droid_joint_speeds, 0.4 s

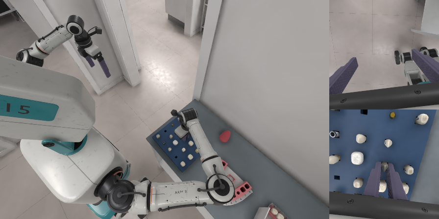R joints 88 52 -93 108 -92 85 -23, 441 -233 902, 0 1 -100, 98 -20 0, 15. L joints 124 62 -94 101 112 -112 43, 400 330 1145, 0 0 -100, 0 -100 0, 128. Torso joints 367. Base. Camera 131 -388 1786, 37 35 -86, 62 -78 -5

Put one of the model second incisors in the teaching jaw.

[0.14, 0.03, 0.10, 0.02, 0.15, 0.17, -0.04, 0.92, 0.00, 0.00, 0.00, 0.00, 0.00, 0.00, 0.00, 0.00, 0.000, 0.000, 0.000, 0.000]
